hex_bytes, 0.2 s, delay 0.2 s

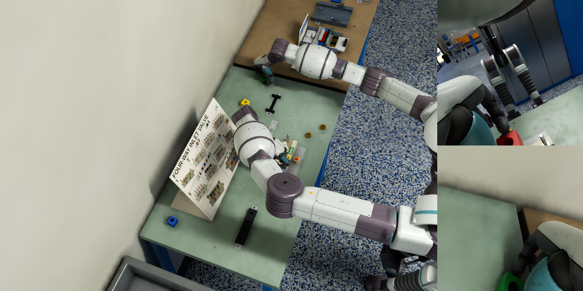R 108 1751 1630, 11 99 -13, -59 17 79, 27, tips 24 25 133, 25 91 135, 9 54 92. L 117 1661 1056, 9 98 -20, -91 17 39, 17, tips 24 -32 133, 26 -83 135, 8 -56 79. Base. Camera 1772, -6 82 58, 100 7 0

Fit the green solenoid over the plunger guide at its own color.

800800800800800800D948008108018057CF8018008008007F780F85A800800800FBA800800800800800800800800800800800800
